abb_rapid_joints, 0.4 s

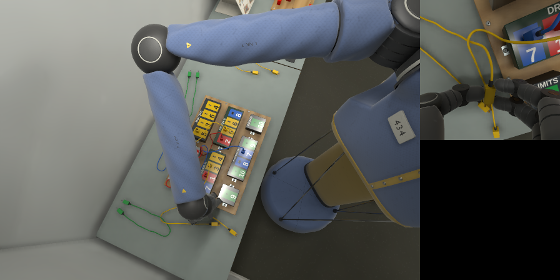R joints 89 25 -125 105 -56 -10 -32, 656 -96 910, 1 0 -100, -94 -34 -1, 12, tips 0 -19 159, 15 16 160, -15 15 159. Torso joints 938. Base. Camera 607 -16 2005, -8 -31 -95, -92 38 -5
MoveAbsJ [89.0,24.5,-125.2,105.2,-55.6,-10.5,-31.7], vmax, fine, tool0;
g_MoveTo 11.8;
Set_thumb [0.0,-18.8,158.7];
Set_index [15.2,15.7,159.7];
Set_middle [-15.2,15.2,159.5];
Set_torso [938.1];
Set_base [0.0,0.0,0.0];

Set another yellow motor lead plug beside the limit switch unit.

MoveAbsJ [89.6,26.2,-126.1,110.5,-55.8,-12.9,-56.5], vmax, fine, tool0;
g_MoveTo 0.0;
Set_thumb [0.0,-14.3,156.2];
Set_index [15.2,12.2,158.5];
Set_middle [-15.2,11.2,158.5];
